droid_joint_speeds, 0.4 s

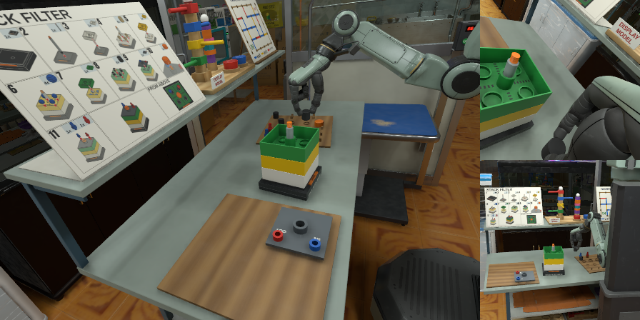R joints -4 12 111 21 -91 -23, 588 131 182, -4 5 -100, 82 58 0, 11, tips 19 34 149, 21 75 150, 8 53 76, -14 51 68. Torso joints 796. Base. Camera 316 914 494, 50 -70 -50, -85 -52 -12

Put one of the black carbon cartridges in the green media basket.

[-0.40, 0.29, -0.12, -0.14, -0.11, 0.08, 1.00, 0.000, 0.000, 0.000, 0.000, 0.000, 0.000, 0.000, 0.000, 0.000, 0.000, 0.000, 0.000, 0.000, 0.000, 0.000, 0.000]
